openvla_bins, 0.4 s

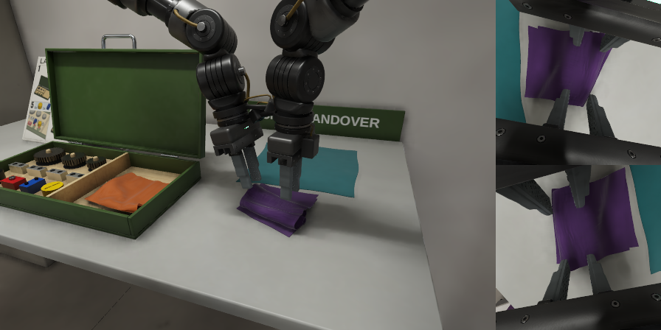R 81 46 597, 2 91 42, 50 -37 78, 28. L 6 28 638, 27 92 27, -50 38 -78, 28. Base. Camera 367, -2 -91 -42

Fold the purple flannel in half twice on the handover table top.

128 125 126 128 128 128 71 128 125 127 128 128 128 71 128 128 128
